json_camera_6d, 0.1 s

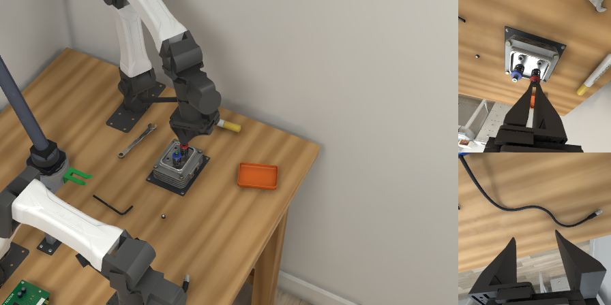R -209 314 1466, -3 61 79, 53 -66 53, 75. L -108 -31 1798, 14 74 66, 40 -65 65, 8. Camera 1435, 3 -65 -76
{"right": {"position": [-0.209, 0.314, 1.466], "rotation": [-0.847, -0.436, 0.305, 0.531, -0.659, 0.532], "gripper": 0.075}, "left": {"position": [-0.108, -0.031, 1.798], "rotation": [-0.905, -0.170, 0.391, 0.401, -0.650, 0.645], "gripper": 0.008}}

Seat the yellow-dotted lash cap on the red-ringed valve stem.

{"right": {"position": [-0.209, 0.314, 1.466], "rotation": [-0.847, -0.436, 0.305, 0.531, -0.659, 0.532], "gripper": 0.075}, "left": {"position": [-0.107, -0.033, 1.795], "rotation": [-0.907, -0.191, 0.376, 0.402, -0.661, 0.633], "gripper": 0.003}}
